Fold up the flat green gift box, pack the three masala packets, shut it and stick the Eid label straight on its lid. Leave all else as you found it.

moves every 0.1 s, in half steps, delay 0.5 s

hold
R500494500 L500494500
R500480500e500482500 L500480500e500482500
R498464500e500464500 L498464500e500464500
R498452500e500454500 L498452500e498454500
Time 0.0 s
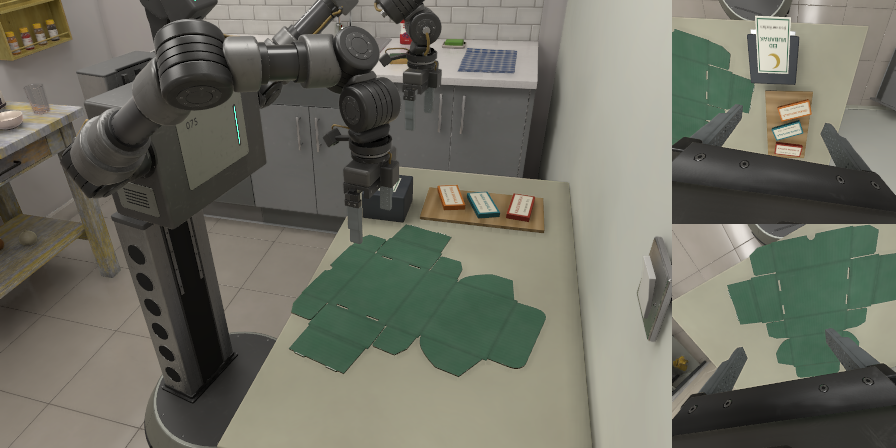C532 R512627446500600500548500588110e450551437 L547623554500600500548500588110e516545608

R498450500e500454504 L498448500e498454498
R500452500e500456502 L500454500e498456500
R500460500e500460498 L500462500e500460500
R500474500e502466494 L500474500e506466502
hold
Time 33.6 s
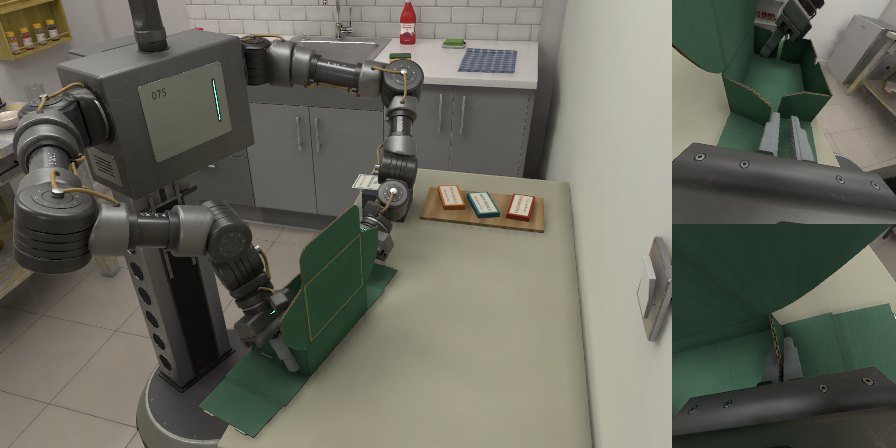C532 R477680414541587472443500418002e403594400 L498674471446546429421500561014e539604572

L500502500
hold
hold
L502502498
hold
hold
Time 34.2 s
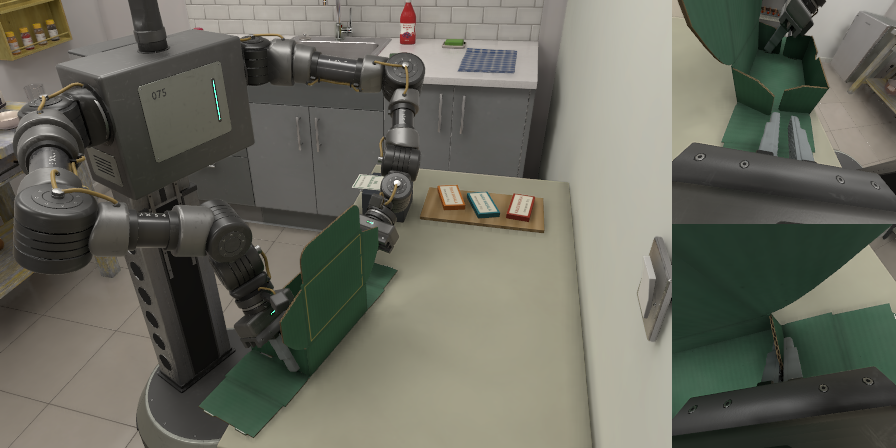C532 R477680414541587472443500418002e403594400 L499674472446547430420500560014e539603574

L518490535504496496500
L537480572510492492500
R500510500498500494500 L546476588510490492500
R500510500502500492500 L544482586510492492500e502470592
R500510498504500492500 L552498580512494493500
R500510498506500492500 L555520571512498493500
R500510498506500492500 L540550538510500494500
R500510498506502492500 L518566501508500496500
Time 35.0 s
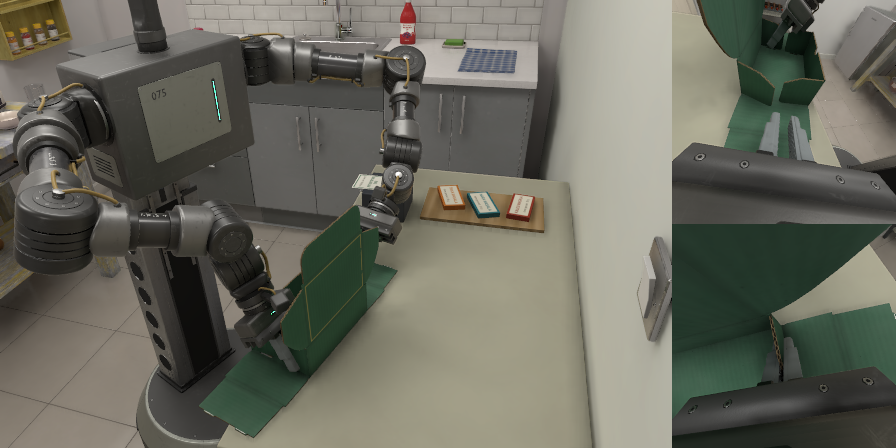C532 R477680414541587472444501417002e402594400 L504671482451552430418500557014e541597586

L488548461
R500510500500500494500 L467516440504498500500
R500510500 L472494455516488505500
R500510500498500496500 L487482481532474511500
R500512500494500500500 L496472490538466512500
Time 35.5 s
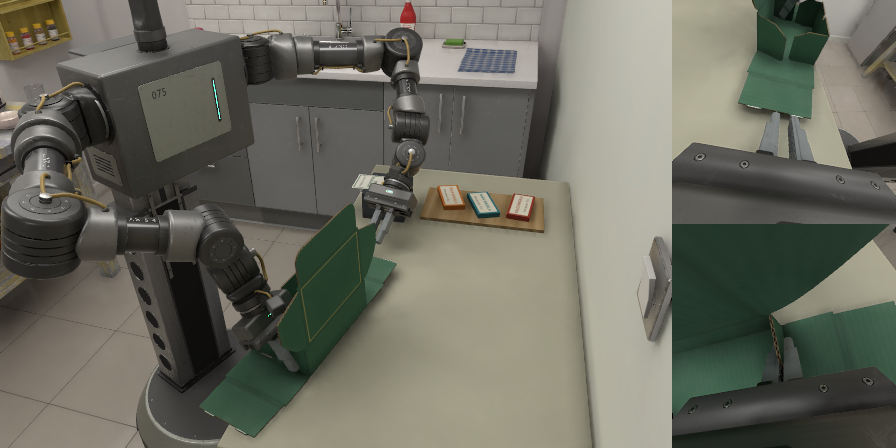C532 R477680414545586477444507418002e398595398 L516676499457561433416500554014e540597596

R500512500490502502500 L495466484536464510500
R500512500490500504500 L491464478534462508500e496442450
R502512500490500504500 L489464477534460508500
L489462475532458505500
R500510502492498498500 L489460475530456501500
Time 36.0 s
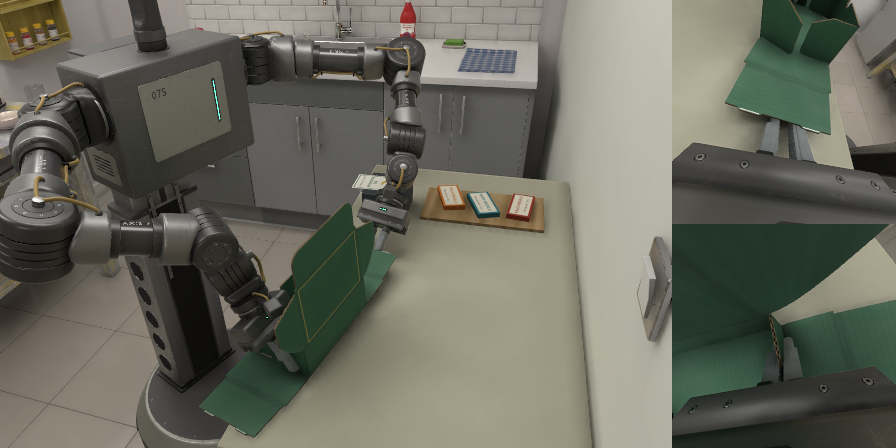C532 R477680414545586478444508418002e398595398 L511678490462569439410488542013e541594585

R500512502492498498500 L489460473526456499500
L487464471522454497500
R500512500 L485466467520452495500
L484468465518452493500e456442412
L482470461514452491500
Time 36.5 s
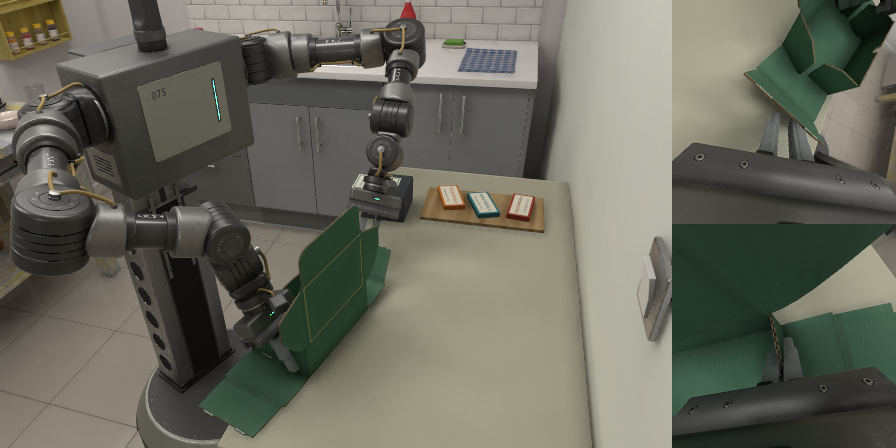C532 R477680414542587473443502418002e401594399 L509668485478585451403475501014e539579570

L480472461513450489500
L478476461509450486500
L478478459507452482500
L478480457503452480500
L476482459499456480500e404470412
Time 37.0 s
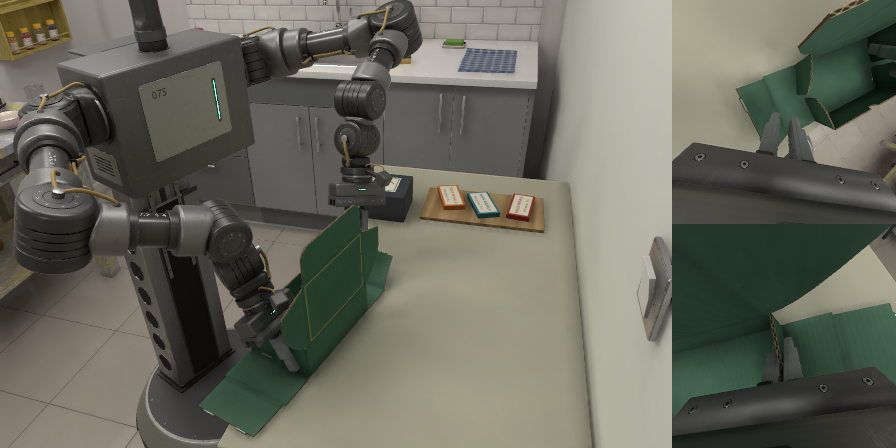C532 R477680414541587472444500417002e403594400 L505659477500593464412483455014e529565549

L485490475499472486500e430478443
L496496492
L504500500500498500500
L504502500
L502502500500500500540
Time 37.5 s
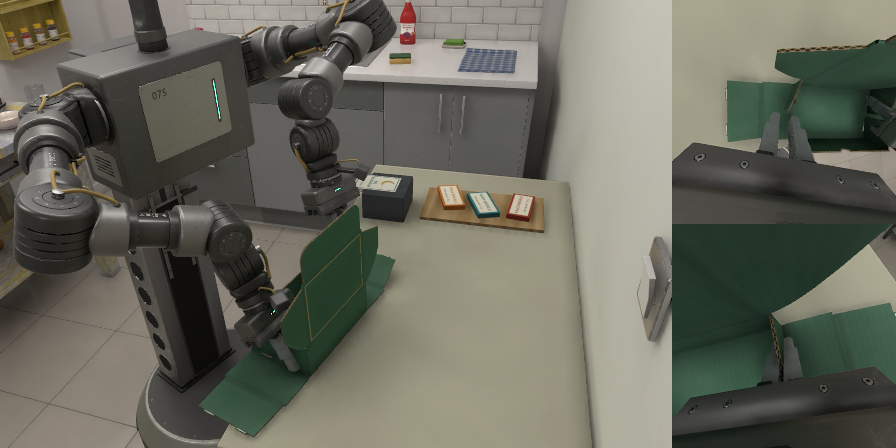C532 R477680414541587472443500418002e403594400 L499652466528593475439497421014e507557524

L503502514500500498540
L507502524498500498540
L500510500498500498530
L490520463
L484530447500500498500
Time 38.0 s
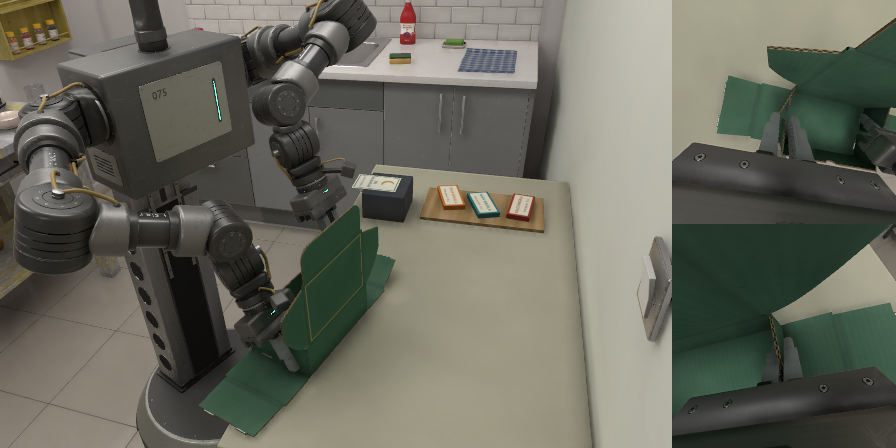C532 R477680414541587472443500418002e403594400 L497651465534591478446500416014e504555521

L490540448498500496500
L500546460496500496500
L509552468496500494500
L521552477494500492500
L529548487492502490500e510552492
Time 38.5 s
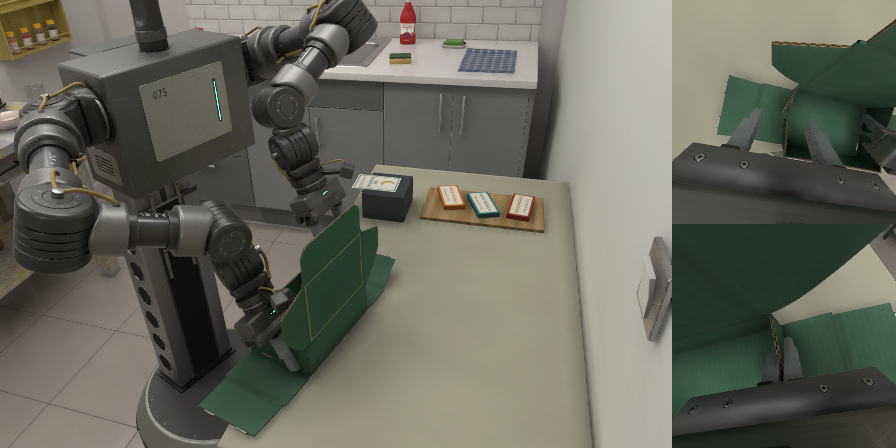C532 R477680414541587472444500417002e403594400 L496654463536590477446500416060e502559517

L526542495494502492500e518548501
L520544501496500496500
L518558497
L518570495e522556505
R506508494502500502500 L506508492500500502500e502498502
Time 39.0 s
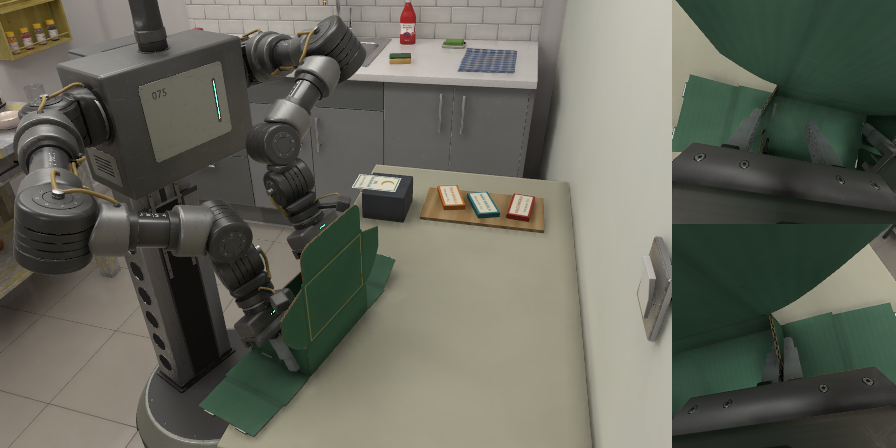C532 R477680414541587472443500418002e403594400 L499667454541587474446500416060e499571511

hold
L506506490496500508500
hold
hold
R502508498496498494500 L500490510496508510500
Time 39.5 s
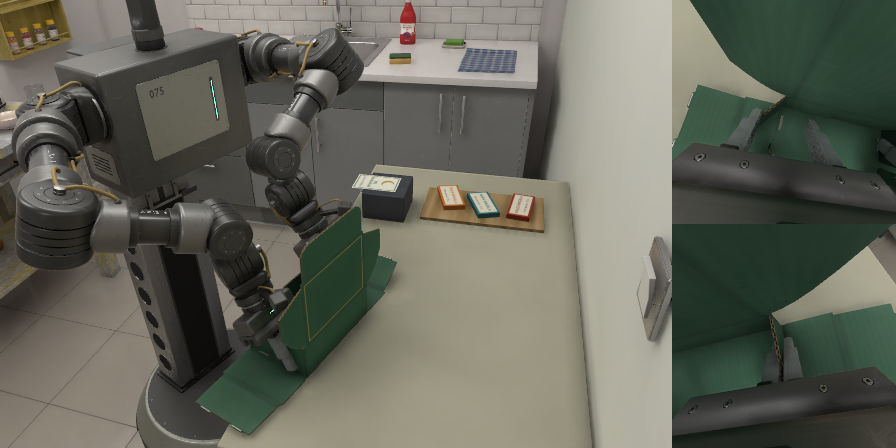C532 R476680414539587471442499418002e404594400 L502668456551582474447506415060e497574509

R504510498494498492500 L503476526491516516500
R504512498492498490500 L518476547485530527500
R504516498492498490500 L529486561480546535500
L538496554477556529500
L536504536475560519500
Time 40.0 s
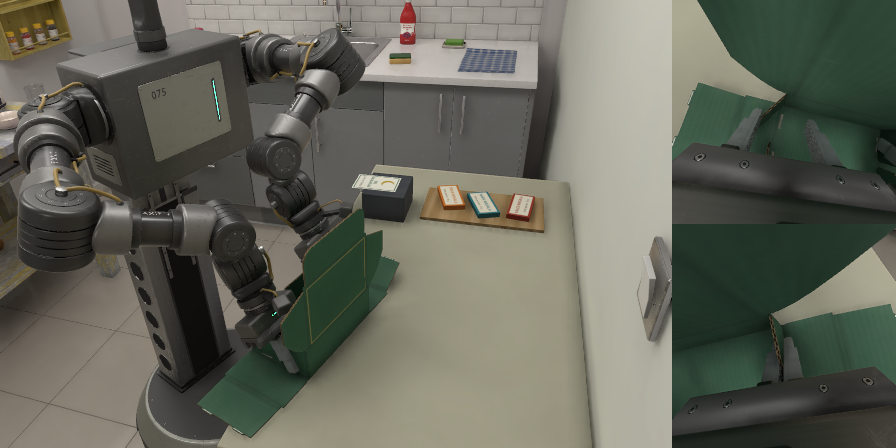C532 R477681413538588473442500419002e404594400 L502668454548584474446504416060e500572512

L533510520472564509500
L529512513470564503500e550560628
L531512513470564501500
L534512512468564499500
L534516506466562496500
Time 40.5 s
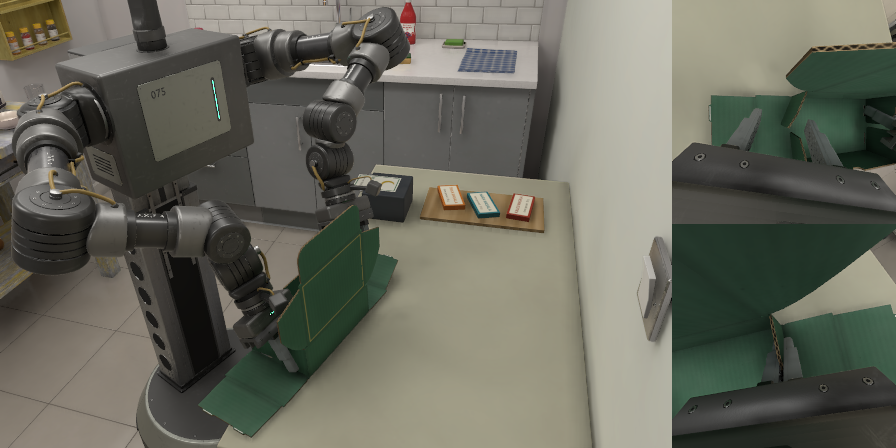C532 R477680413541587472443500418002e402594399 L508664467514585449421478442060e532574550

L532518497464558494500
L533520481458554490500
L534524465455548486500
L526526451453540486500
L512526445454534488500
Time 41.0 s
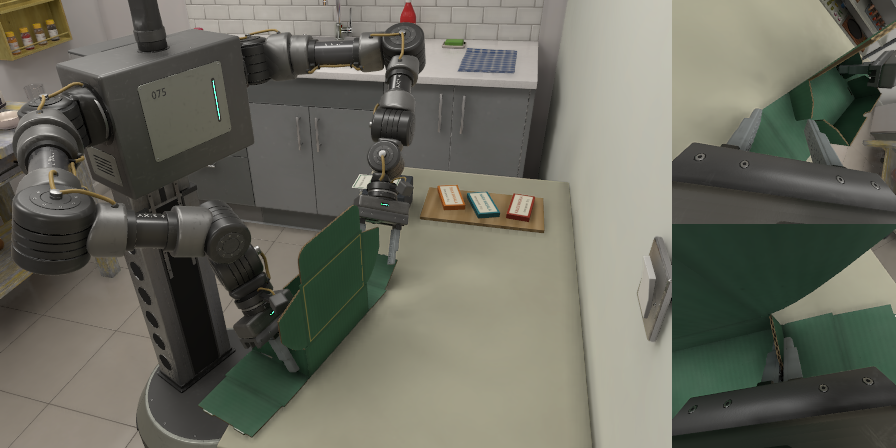C532 R477680413541587472443501418002e402594400 L516667472477568430405469502060e540590575

L487522443470520495500
L464512446486506499500
L454506458
L451504468
L457502470500500502500
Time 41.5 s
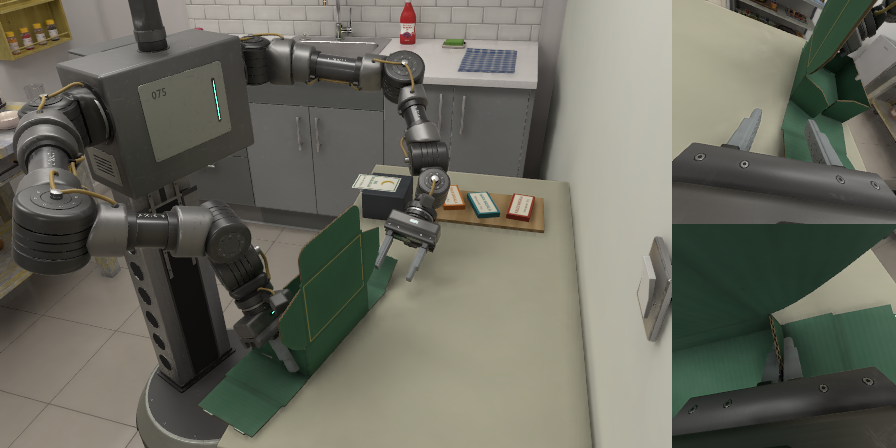C532 R477680413541587472443500418002e402594400 L524672464449543425415492553060e537609566

L461502468500500502500
L466504464
L468502465
L483502475
hold
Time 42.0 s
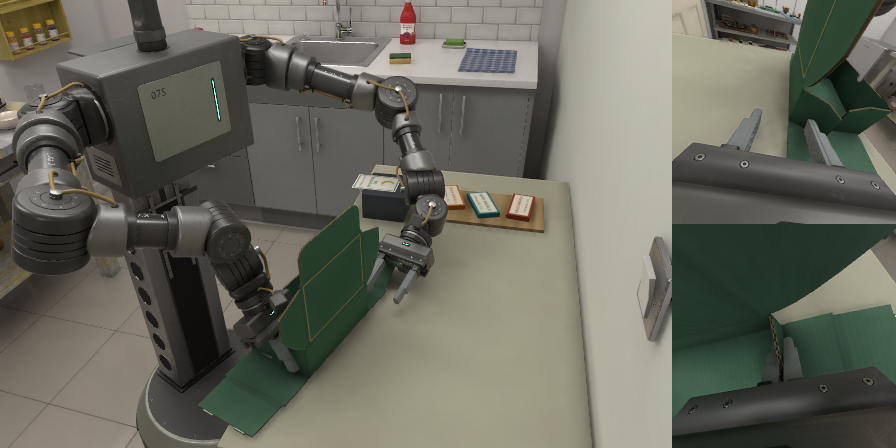C532 R477680413541587472443501418002e402594400 L513675453445535424419499558060e533614558

hold
hold
hold
L502502496
L504502494
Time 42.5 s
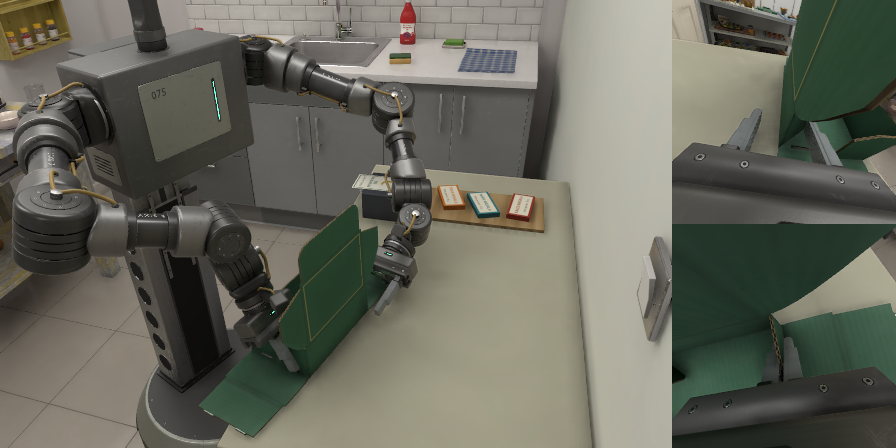C532 R477680414541587472443501418002e402594400 L506675446445535424419498558060e531615553

hold
hold
hold
L502504496500500500495
hold
hold
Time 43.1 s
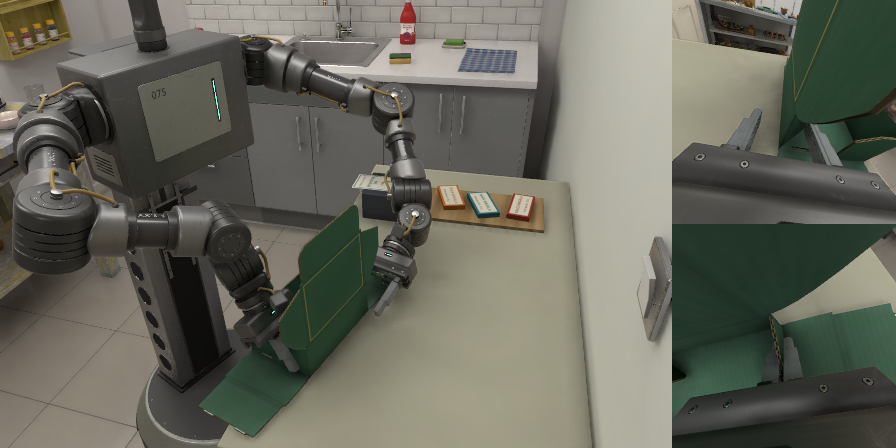C532 R477680414541587472443501418002e402594400 L506675446445535424419498558061e531615553

L502502498500500500495
hold
L502502498502500500495
hold
L502502496500500500495
hold
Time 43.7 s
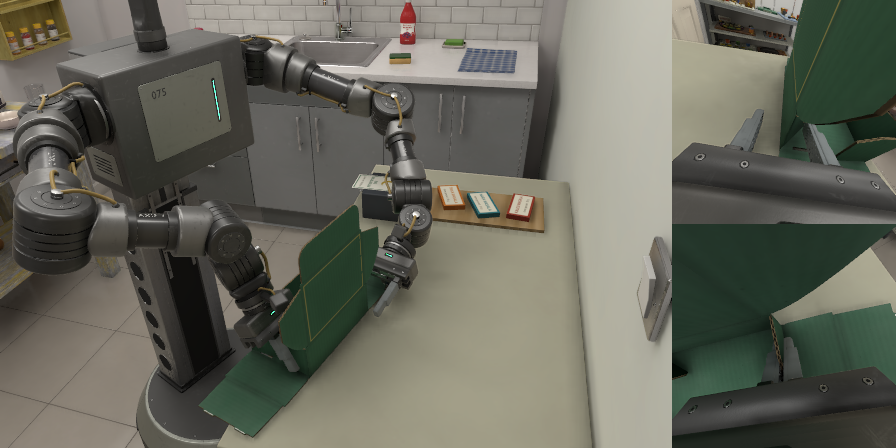C532 R477680414541587472443501418002e402594400 L506675446445535424419499558051e531615553

L502502496500498500495
hold
L502502498500500500495
hold
L504504496500500502495
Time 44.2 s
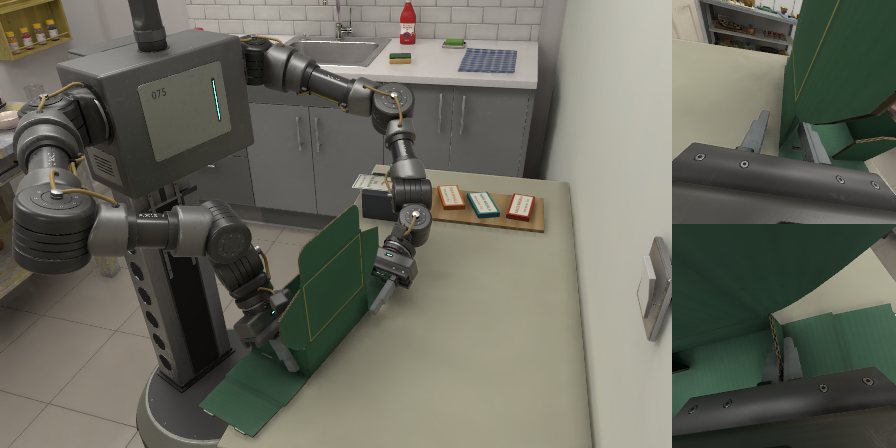C532 R477680414541587472443501418002e402594400 L506675446445535424419499559041e531615553

hold
L502502498502500500495
hold
L502502496500500500495
hold
